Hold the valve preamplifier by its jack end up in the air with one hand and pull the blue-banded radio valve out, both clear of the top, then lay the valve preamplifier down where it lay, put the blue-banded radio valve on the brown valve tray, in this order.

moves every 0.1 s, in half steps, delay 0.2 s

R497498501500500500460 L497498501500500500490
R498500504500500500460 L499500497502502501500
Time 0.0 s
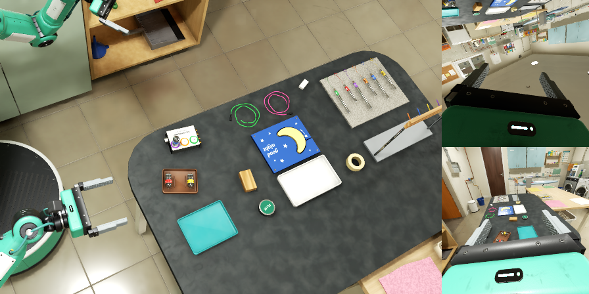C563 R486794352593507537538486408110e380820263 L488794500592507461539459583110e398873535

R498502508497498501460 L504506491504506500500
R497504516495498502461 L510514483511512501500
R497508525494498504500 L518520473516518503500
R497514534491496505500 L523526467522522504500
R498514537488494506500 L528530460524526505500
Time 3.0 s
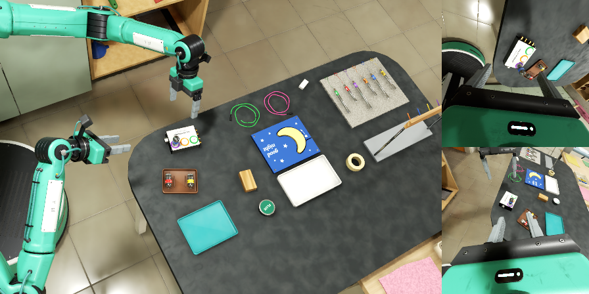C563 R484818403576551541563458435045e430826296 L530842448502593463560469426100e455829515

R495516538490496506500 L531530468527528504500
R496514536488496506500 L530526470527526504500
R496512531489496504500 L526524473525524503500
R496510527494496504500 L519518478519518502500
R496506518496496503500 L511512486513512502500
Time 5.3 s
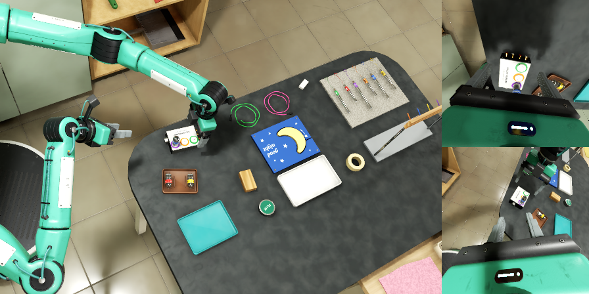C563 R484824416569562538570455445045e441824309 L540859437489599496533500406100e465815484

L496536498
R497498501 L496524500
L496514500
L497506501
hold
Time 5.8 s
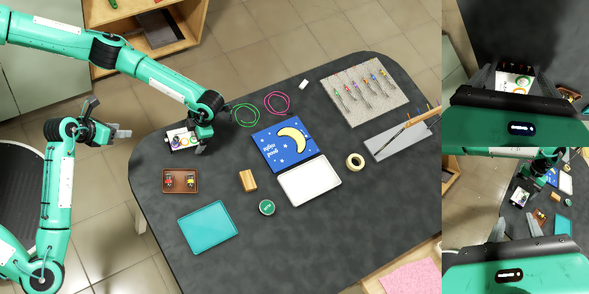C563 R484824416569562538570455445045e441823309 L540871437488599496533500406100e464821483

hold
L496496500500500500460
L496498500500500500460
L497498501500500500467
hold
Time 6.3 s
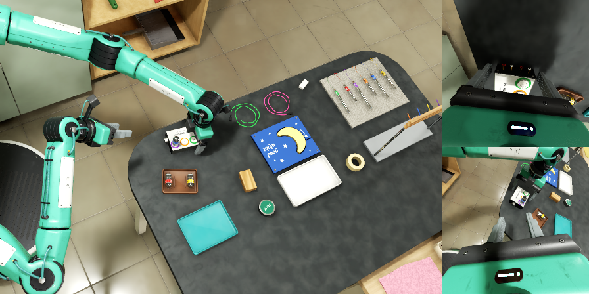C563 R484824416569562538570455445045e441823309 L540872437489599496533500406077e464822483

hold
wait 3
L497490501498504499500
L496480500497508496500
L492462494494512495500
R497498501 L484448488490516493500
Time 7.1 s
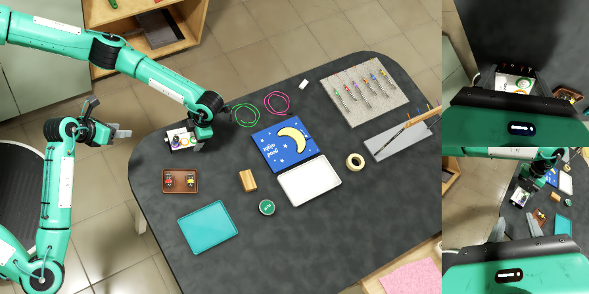C563 R484824416569562538570455445045e441823309 L540871437489599496531499405075e464821484

R497500501 L473436478488522492500
R499502502 L467436473488526492500
L463444467486528491500
R499500502 L463456467485528490500
R499500502 L463468467485530490500
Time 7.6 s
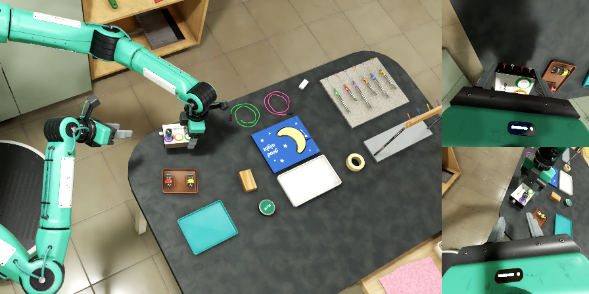C563 R484825416569562538570455445045e441824309 L535858432496599489513489401075e463821491

R499502502 L464474469485530490500
L465476467483530490500e491524509
R499500502 L464476469483530490500e491524509
R499500502 L464478469484530488500
R499500502 L466476470486530489500
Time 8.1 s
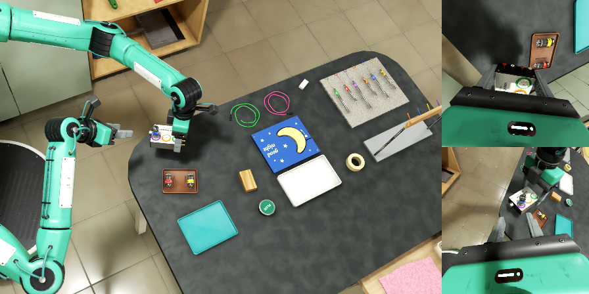C563 R484826417569562538570455445045e441824310 L525850422501596474482474405075e461827498

L465478467485532490500
R500500500 L465476467485532490500
R500502500 L464478469484530488500
R499502502 L464476469484530488500
L467478473486528491500
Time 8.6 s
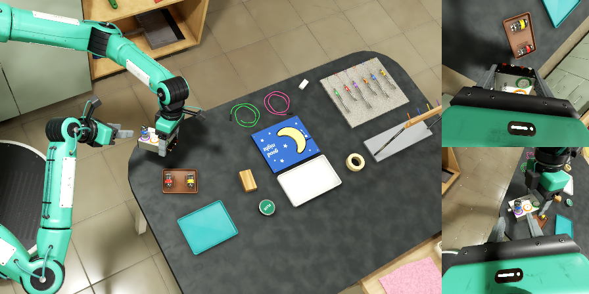C563 R485826417569562538570455445045e441824310 L517845414503592460454466418075e459830501

R497500501 L470480474488524492500
L476486482490518493500
L484490488494512495500
R499498502 L491492496496506498500
hold
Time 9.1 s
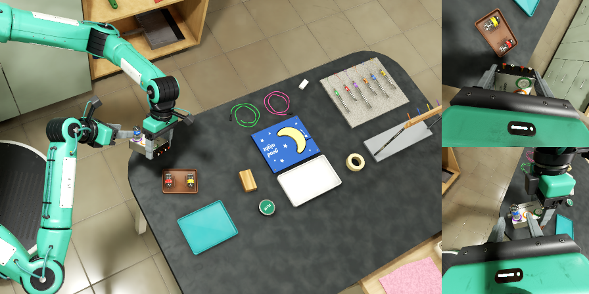C563 R485827417569562538570455445045e441825310 L511841408501587451436463432075e458832501

hold
hold
R503504504
R507510508
R516516512501502498500
R523520516e505502513
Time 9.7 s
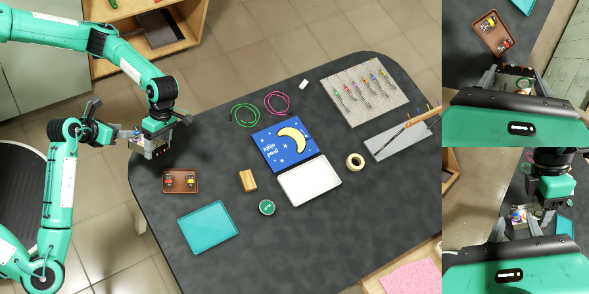C563 R485827417569562538570455445045e441825310 L510841408501587450436462433075e458832501

R524522518499502497500e509486509
R522520515e509486509
R513514511
R506510505
R504502502
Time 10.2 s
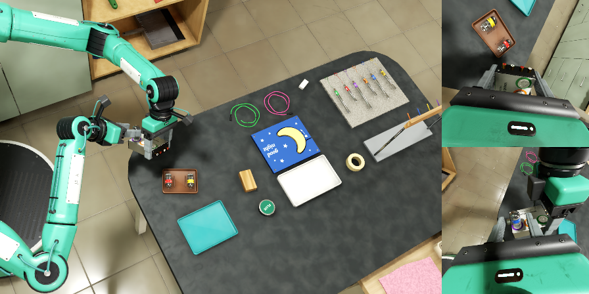C563 R492833421571561536569454444045e443824313 L510841408501587450436462433075e458832501

hold
hold
R497498501500500500460
R497498501500500500460
R498498499500500500463
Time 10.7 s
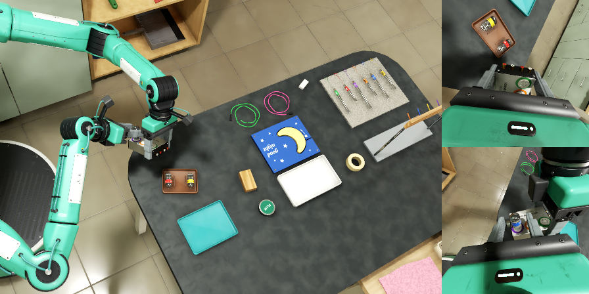C563 R493834422570561537569454444045e443824313 L510841408501587450436462433075e458832501

hold
hold
hold
R498496504493506505500
R499494506489510510500
R499488506504506511500
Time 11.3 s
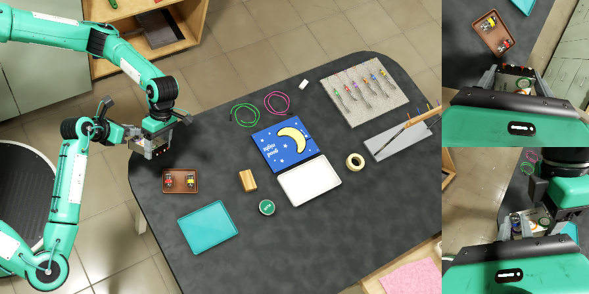C563 R493834422570561536569454444020e444824314 L510841408501587450436462433075e458832501

R499486502522502506500
R492486498524494492500
R488488501512488479500
R488492506493490483500
R495494511478498494500
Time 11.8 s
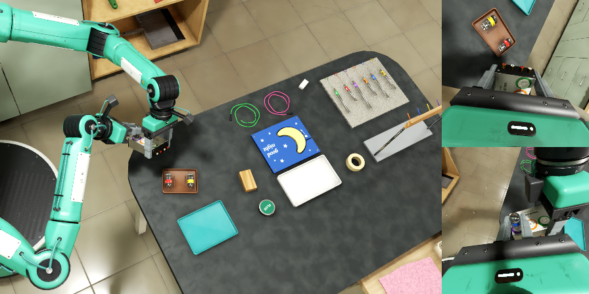C563 R493832422569562539569461439020e443825313 L510840408500587451436462433075e458832501

R501496512481508511500
R504494506494514522500
R502490501514512518500e501510507
R497488496528504507500e480534481
R491490496524494492500
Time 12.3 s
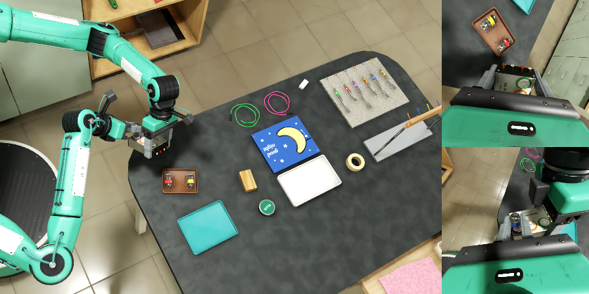C563 R494832423567567531569458441020e446822317 L510840408499587451436462434075e458832501

R489492499510486478500
R490494506491490482500 L499500497500500500500
R493498510477498493500
R499496511480506508500
R503496508493514519500 L500500500
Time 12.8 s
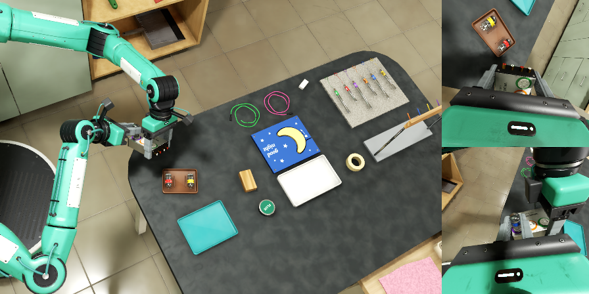C563 R493831422570558541569459441020e442826312 L510841408500587451436462433075e458832501

R502492501512512517500
R497490496525504508500
R491490496524492492500
R487492500510486478500e474530472
R488496507491490482500
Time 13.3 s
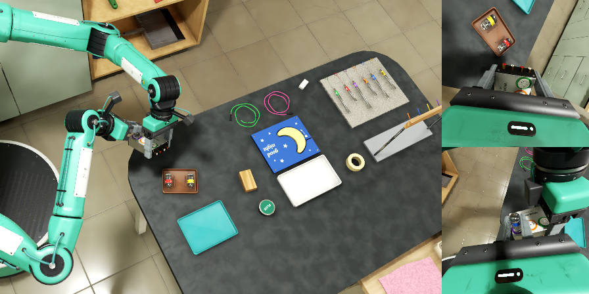C563 R494831423566565538569466436020e443825314 L510841408499587451435462434075e458832501

R493498510477498493500
R499498511480506510500 L500498500498498499500
R504496506492512521500
R499492502507508512500
R493490501515498496500
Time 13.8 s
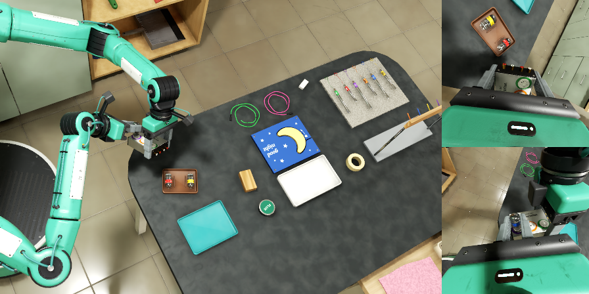C563 R493831424568565533569457442020e446822318 L510841408499587451435462434075e458831501

hold
R492492503506498496500
hold
hold
R496498503493502505500
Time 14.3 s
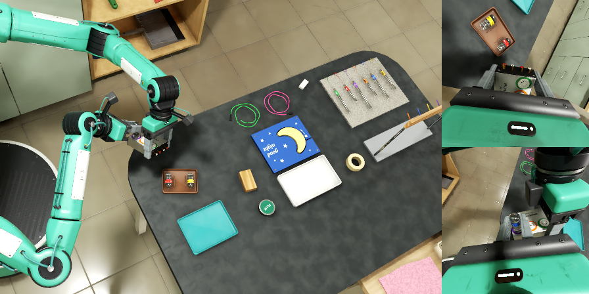C563 R493830423568563537569461439020e444824316 L510840408499587451435462434075e458831501

R498498504490506511500
R499496502505506509500
R496494498523502502500
R491494496522494491500
R487496498510488480500
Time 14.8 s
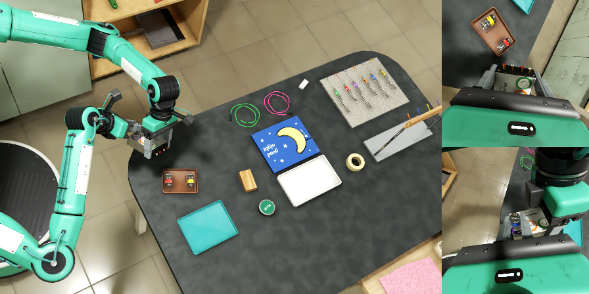C563 R494830424566567535569465437020e444824316 L510841408499587451435462434075e458832501

R488500506489490481500e497504496
R494502508478496491500e515486519
R499498506487504505500e516486521
R502496501503506512500
R501494498508506511500
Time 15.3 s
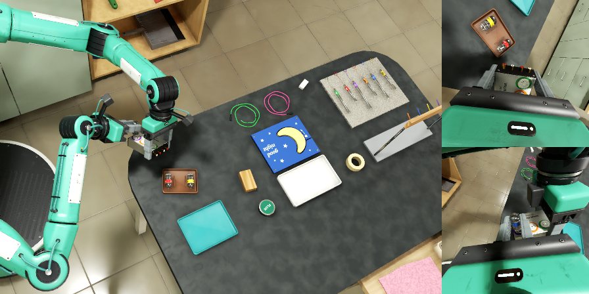C563 R492830424570561538569457442020e444825316 L510841408500587451436462433075e458832501

R499496497
hold
hold
R497494501
R496490500500502500500
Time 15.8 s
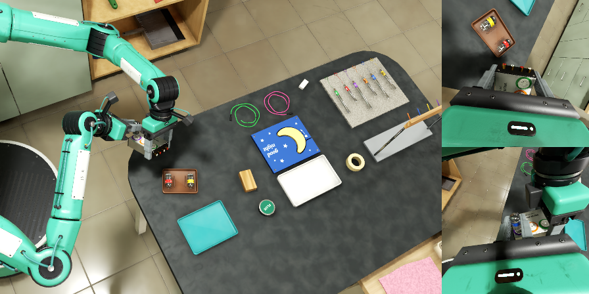C563 R493830424567563538569463438020e444825317 L510841408500587451436462433075e458832501

R495486496503506504500 L501500503502496501500
R495488491504510506500 L506502510504492502500
R499490484506516510500 L516506517507484503500
R501494476509524513500 L523510522512478508500e503494493
R504498469510528516500 L529514527514472509500
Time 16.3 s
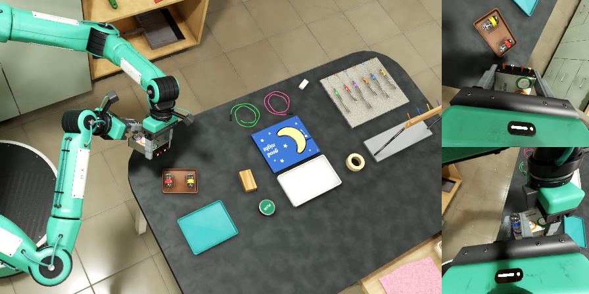C563 R493828423567565536567467434020e445824317 L512842409501588452439463430075e458831502

R503500466512528517500 L532516531515470510500
R503500466512528517500 L533516534515468510500
R503500466512530517500 L531516533515468510500
R503500466510530516500 L531516533515468510500
R502502468510528516500 L533516534517468510500
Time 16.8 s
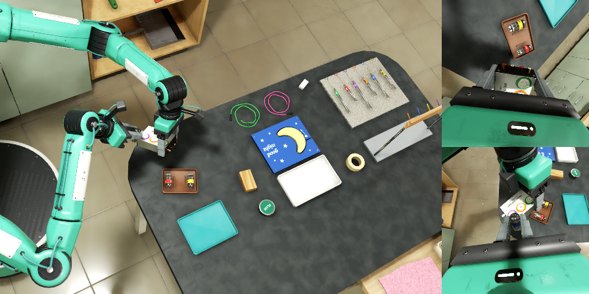C563 R494828415565572526552484416020e444826317 L520846417505593464463468413075e460829501

R502504468512528517500 L533514534517468510500
R503506466512530517500e494518499 L531514533516468508500
R503506466512530517500 L531516533516468508500
R502506468510528516500 L531516533515468510500
R502506468510528516500 L529516532515468510500
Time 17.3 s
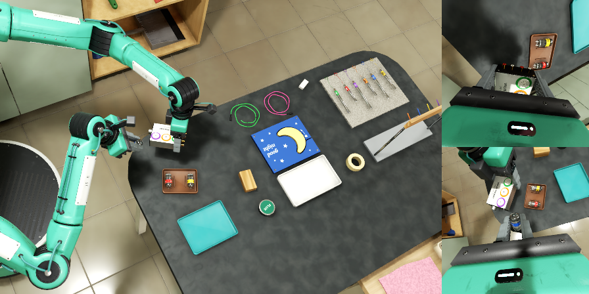C563 R495829407560578519532498405020e443828316 L528851425504597478489478403075e461825498

R500508467512530517500 L529524532515470510500
R500508469512530517500 L527536531514472509500e501498470
R502508468512528517500e494498488 L526546528512476508500
R502506468512528517500e496484480 L522552524509480504500
R501506470510528516500e497474474 L515550519507484503500
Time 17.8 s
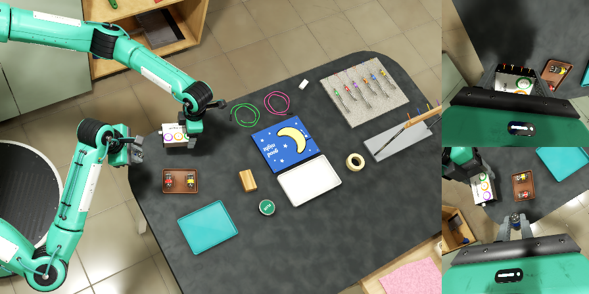C563 R496831397550586513503513401020e441830315 L537860434499600493520493402075e463822491

R500504471510526516500e497472474 L507542512505488503500
R501504476509524513500e497484483 L502528505505492503500
R498502481506518510500e497492488 L499516502504494502500
R499502488504512506500e498492490 L497506501502496501500
R498500495e499492493 L496500503
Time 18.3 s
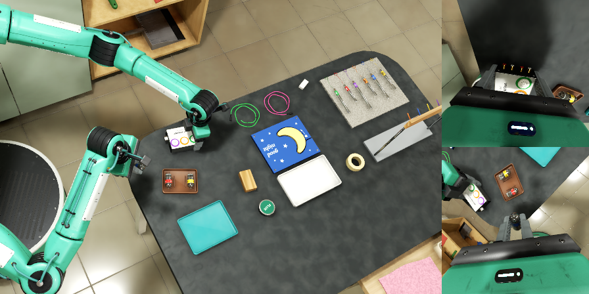C563 R497833390540591510478521405020e440825309 L540871437497600499532500405075e463824487

hold
L496498503499500502500
R499496502502500501500 L497498501
hold
R497498501500500500500
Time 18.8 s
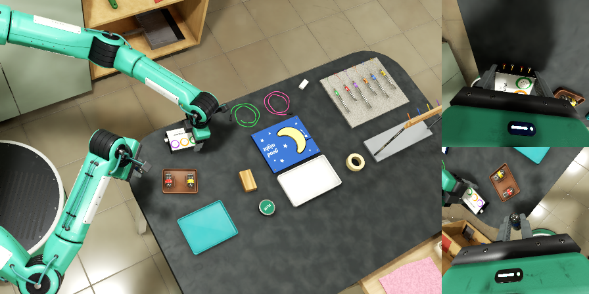C563 R497834389539592510474521406020e440824308 L540872437496600499533500406075e463824487

L497500501500500500525
R502502501501504503500
R506504501503508504500 L497498501
R513510502505514507500 L497490501
R519514502508520511500 L497480501
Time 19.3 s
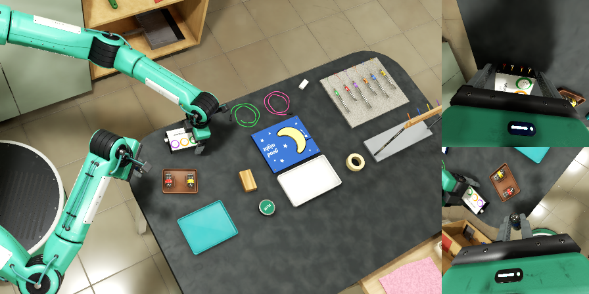C563 R498834389538592510472522407020e440825309 L540872437496600499533500406100e463824487

R523518502510526516500 L496464503
R526520501512528517500 L496450505
R528520502512530517500 L495436511
R528520502512530517500 L491428518
R527518504512530517500 L487426527
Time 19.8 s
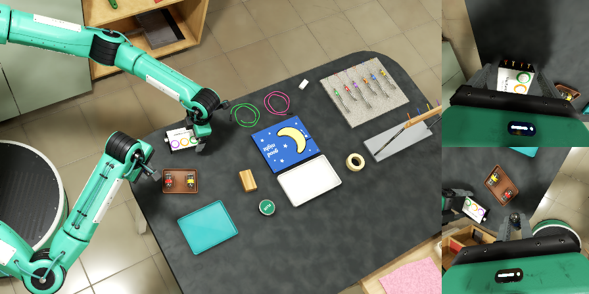C563 R503838389529595511453524415020e442827313 L540866438496600499533500406100e464821488

R525520503513528515500 L485434531
R528520502513528515500 L487448527
R528520502512530517500 L491464518
R528520502512530517500 L494484508
R527520504512530517500 L496494503
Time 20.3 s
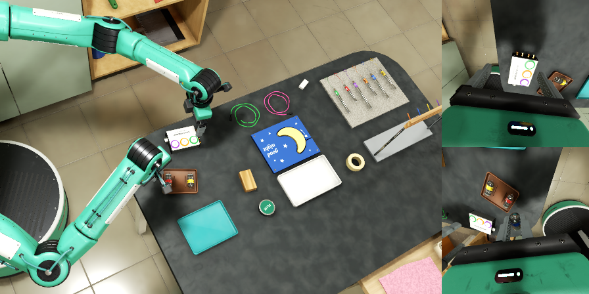C563 R512845390517597516427523436020e444830320 L538848444496600499533500406100e464815496

R528518502512530517500
R529518505510530516500
R527518504510528516500
R529518505512528517500
R528518502513530515500
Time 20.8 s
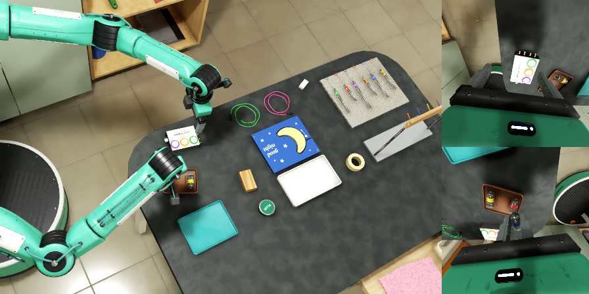C563 R520850391506597523410515460020e447831327 L538847445496600499533500406100e464815496

R527518504513530515500
R525516503511528514500
R523514502509524513500
R517508502506518510500
R510506503504512506500
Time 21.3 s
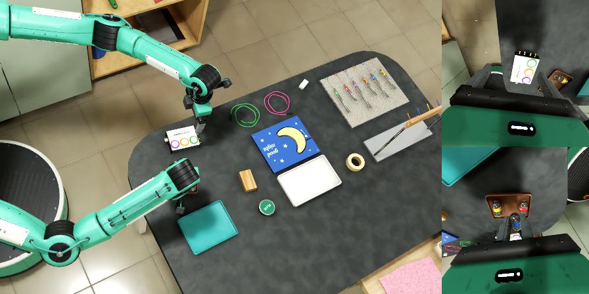C563 R527855392499595533402505483020e448831333 L538847445496600499533500406100e464815496

R504502502
hold
hold
hold
R497504501
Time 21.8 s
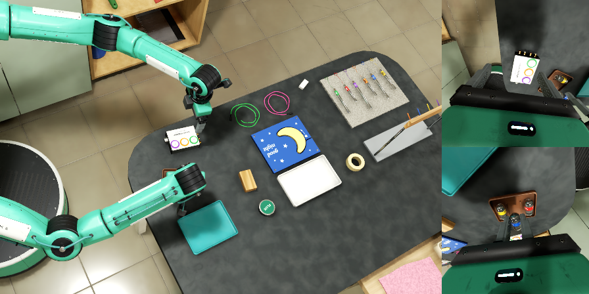C563 R530857392497593536400500493020e449830336 L538847445496600499533500406100e464815496

R496512503502502501500
R496524505
R496530505
R498532504
R499532502
R497526501
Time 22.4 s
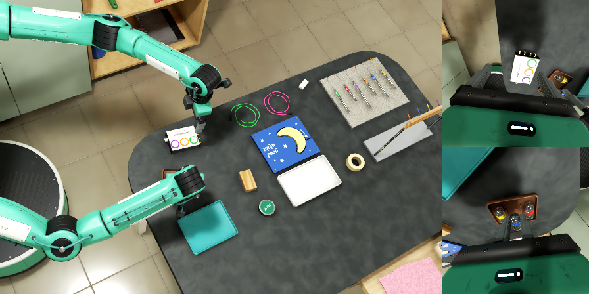C563 R530862393497593536400500494020e448833336 L538847445496600499533500406100e464815496

R496518498
R498510499
hold
R497500501
hold
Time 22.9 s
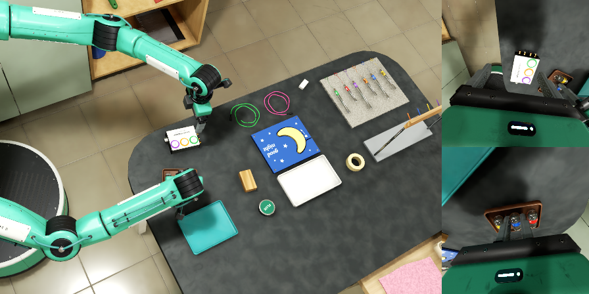C563 R530868393497593536400500494020e447835337 L538847445496600499533500406100e464815496

hold
R496498498500500500510
R496498498500500500503
hold
R497492501
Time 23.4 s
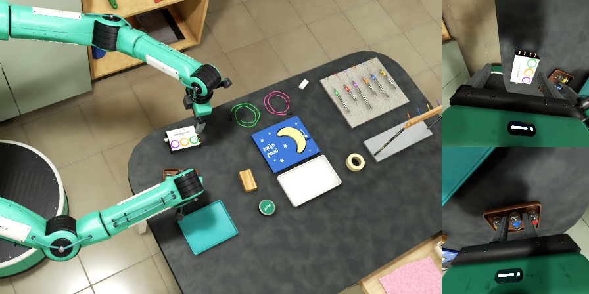C563 R530868393497593536400500494029e447835336 L538847445496600499533500406100e464815496

R497484501
R496470500
R493458497
R486440493
R477428489
